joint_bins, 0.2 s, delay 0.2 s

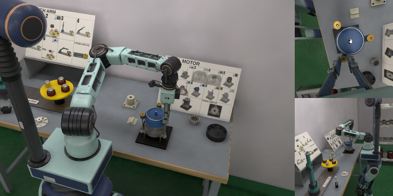R joints -14 77 -106 118 72 97 158, 310 -290 175, 0 -1 -100, 99 10 0, 23. Torso joints 385. Base. Camera -639 -455 1057, 75 21 -63, 29 -96 3

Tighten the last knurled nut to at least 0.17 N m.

128 128 128 128 128 128 128 25 128 128 128 128
